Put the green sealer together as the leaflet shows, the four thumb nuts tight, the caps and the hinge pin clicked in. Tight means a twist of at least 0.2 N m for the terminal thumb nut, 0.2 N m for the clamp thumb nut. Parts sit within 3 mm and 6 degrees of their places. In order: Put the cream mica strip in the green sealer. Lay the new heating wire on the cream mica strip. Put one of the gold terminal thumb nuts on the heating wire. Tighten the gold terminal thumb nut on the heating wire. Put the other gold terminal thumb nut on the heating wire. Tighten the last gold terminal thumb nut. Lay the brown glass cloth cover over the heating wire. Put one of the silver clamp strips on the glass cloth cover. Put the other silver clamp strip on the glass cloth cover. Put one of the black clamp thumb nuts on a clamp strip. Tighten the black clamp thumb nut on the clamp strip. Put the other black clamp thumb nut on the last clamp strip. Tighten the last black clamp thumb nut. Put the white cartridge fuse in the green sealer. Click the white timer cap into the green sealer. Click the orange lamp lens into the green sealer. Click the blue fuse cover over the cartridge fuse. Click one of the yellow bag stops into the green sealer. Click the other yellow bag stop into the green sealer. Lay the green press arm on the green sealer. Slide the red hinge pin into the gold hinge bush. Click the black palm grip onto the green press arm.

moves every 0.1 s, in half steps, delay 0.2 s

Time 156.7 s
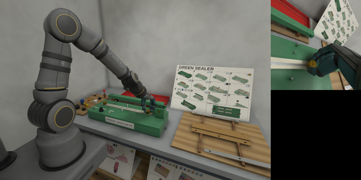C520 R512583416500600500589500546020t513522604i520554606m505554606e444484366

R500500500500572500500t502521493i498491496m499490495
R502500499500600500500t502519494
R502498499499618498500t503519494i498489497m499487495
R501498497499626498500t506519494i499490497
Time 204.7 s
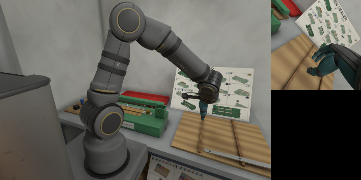C520 R571575382506600500548497588027t513519605i520559605m506559605e493486353

R557522371
R548534391
R535554423499500498500
R519556458
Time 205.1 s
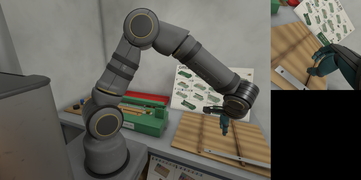C520 R581578360507600500548496588027t513519605i520559605m506559605e504490352

R508540483
hold
hold
hold
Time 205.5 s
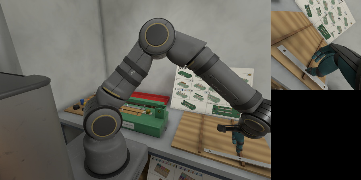C520 R585586350508600500548496588027t513519605i520559605m506559605e512496350

hold
hold
hold
R499498503
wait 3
R498526501
R498550501
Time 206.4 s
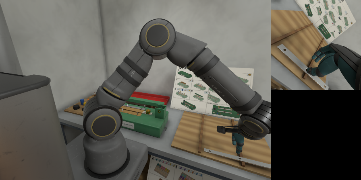C520 R585586350508600500548496588027t513519605i520559605m506559605e512496350

R498566501
R500560500
R499540503
hold
